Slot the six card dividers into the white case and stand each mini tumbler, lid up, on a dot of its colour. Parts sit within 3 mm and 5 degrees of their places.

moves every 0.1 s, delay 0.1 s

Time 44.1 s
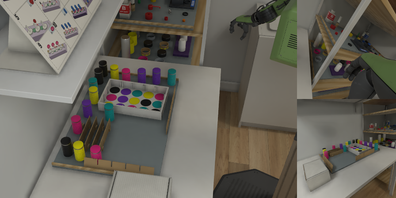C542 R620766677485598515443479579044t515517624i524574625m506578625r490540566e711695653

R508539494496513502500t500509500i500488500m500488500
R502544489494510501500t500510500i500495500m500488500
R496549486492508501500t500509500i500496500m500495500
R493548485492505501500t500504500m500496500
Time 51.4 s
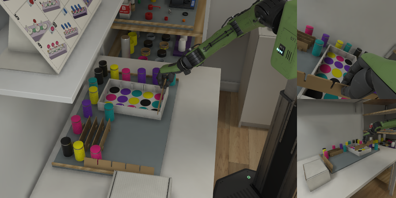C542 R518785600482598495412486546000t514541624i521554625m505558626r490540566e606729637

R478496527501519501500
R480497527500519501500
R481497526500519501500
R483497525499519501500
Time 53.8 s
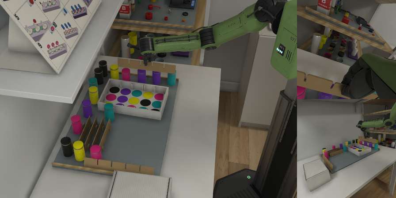C542 R500782639485598513538494592000t514541624i521554625m505558626r490540566e571731614

hold
hold
B500500502
B500500512
B500500529
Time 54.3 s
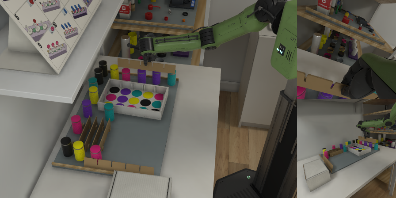C542 R499782639485598512538494592000t514541624i521554625m505558626r490540566e570731613

B500500545
B500500550
R500499498 B500500542
B500500525
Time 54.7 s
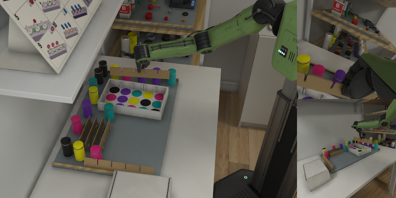C542 R489782619484598510526494596000t514541624i521554625m505558626r490540566e562731602

hold
R501500503
hold
hold
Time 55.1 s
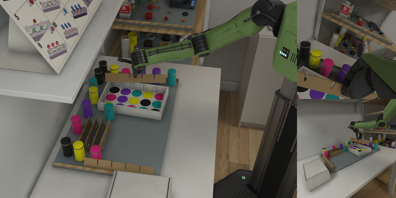C542 R487782615484598510524494597000t514541624i521554625m505558626r490540566e561731601

hold
R500500499
hold
hold
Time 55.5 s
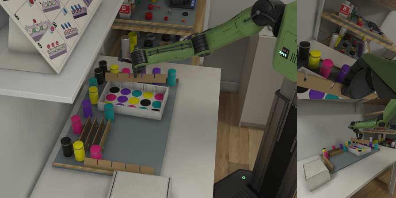C542 R487782615484598510524494597000t514541624i521554625m505558626r490540566e561731601

hold
R500500500500501500500
R499499499499505500500
R497500499498510500500
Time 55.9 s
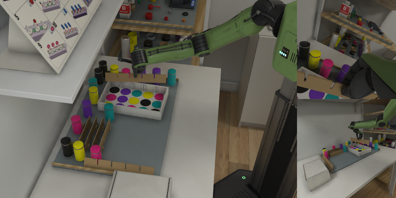C542 R487782615484598510524494597000t514541624i521554625m505558626r490540566e561731601

R496505499497513501500
R497512499496514501500
R499521499496510500500
R500525500497505500500
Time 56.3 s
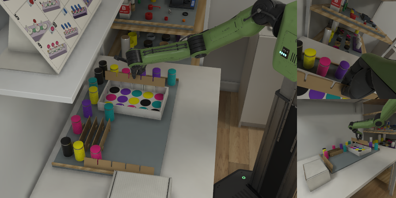C542 R485786614485598508542499591000t514541624i521554625m505558626r490540566e555728594

R501517500498502501500
hold
hold
hold
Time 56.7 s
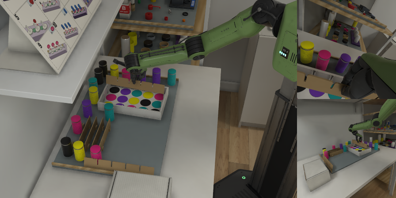C542 R486792614484599506545502589000t514541624i521554625m505559626r490540566e554728592

R500500500
hold
R501502500
R501505501
R502507501
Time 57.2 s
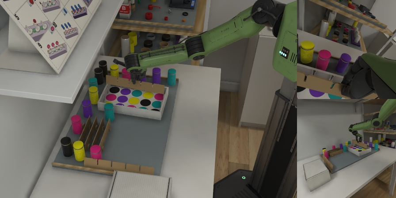C542 R486792615484599506545502589000t514541624i521554625m505559626r490540566e554729592

R501508500499500500500
R501507500
R501503499
R501502499
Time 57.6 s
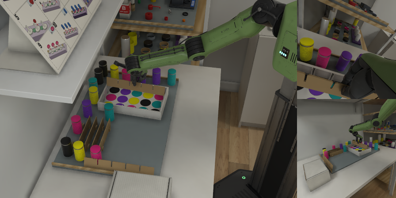C542 R486796615484599505545502589000t514541624i521554625m505559626r490540566e554729591

R501503500499499499500
R500504501498499498500
R498503500498500498500
R499502500
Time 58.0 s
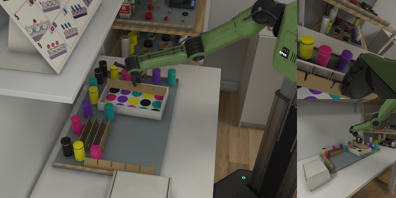C542 R486797615487599503544503590000t514541624i521554625m505559626r490540566e553728590

R500501500
hold
hold
R501500499
R502501499
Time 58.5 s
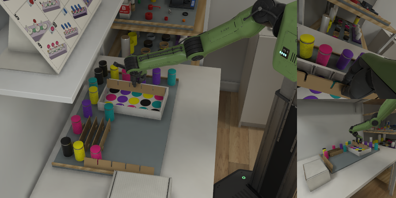C542 R486797615487599503545503589000t514541624i521554625m505559626r490540566e552728589

R501504499
R499507499499500501500
R497506499498500501500
R496503500498500501500
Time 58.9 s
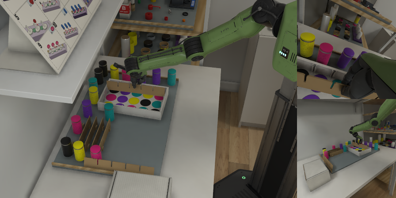C542 R486800615486599501544505589000t514541624i521554625m505559626r490540566e552727588

R497503501
R498505500499500501500
R500508499
R501509499499500500500
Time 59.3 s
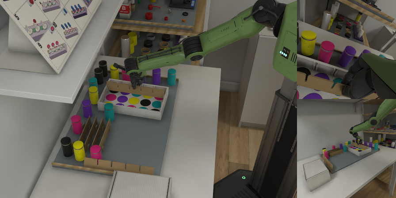C542 R485802614485599500544507589000t513542624i521554625m505559626r490540566e551726587

R503506499
R504502498501500500500
R503504499500500500500
R502507499499500500500t501500500i500497499
